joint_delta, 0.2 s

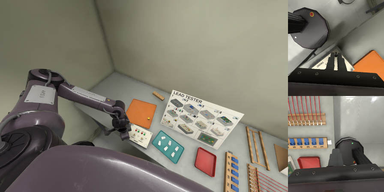R joints 66 131 -109 133 -50 -12 2, 129 -449 156, 1 1 -100, -99 12 -1, 0. L joints 80 56 -124 124 -55 -27 100, 284 217 78, 0 0 -100, 78 63 0, 8. Torso joints 830. Base. Head 20 50. Camera 125 25 756, 60 22 -77, 34 -94 0

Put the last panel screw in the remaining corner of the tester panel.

R500499499499501499500500 L479501512490504493489492 B500500500
